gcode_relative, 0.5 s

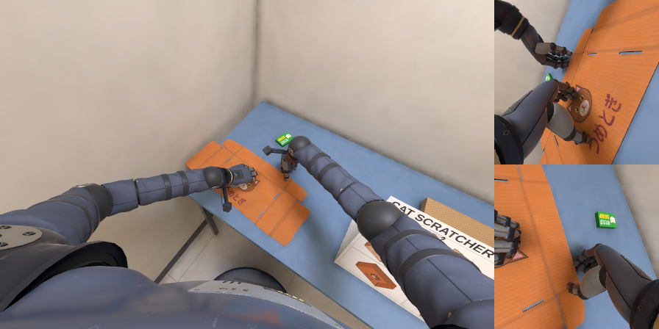R 568 -51 27, -35 -8 -93, 92 17 -36, 34, tips 15 24 124, 20 75 126, 4 70 125, -12 71 122, -28 72 109. L 498 115 16, 27 12 -95, -53 85 -5, 82, tips 10 6 123, 21 -92 125, 4 -91 125, -12 -94 122, -28 -96 107. Base. Head 12 57. Camera 113 11 771, 53 11 -84, 21 -98 0

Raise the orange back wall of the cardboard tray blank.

T1 G91 G1 X-0.9 Y0.4 Z3.3 A0.0 B0.0 C0.0 S18.5
T1 M100 (index) -0.3 -5.1 -2.0
T2 G91 G1 X0.0 Y0.0 Z0.0 A0.0 B0.0 C0.0 S68.4
T2 M100 (thumb) 0.5 5.7 -0.1
T2 M100 (index) -0.6 -2.1 0.0
T2 M100 (middle) 0.0 -1.3 0.0
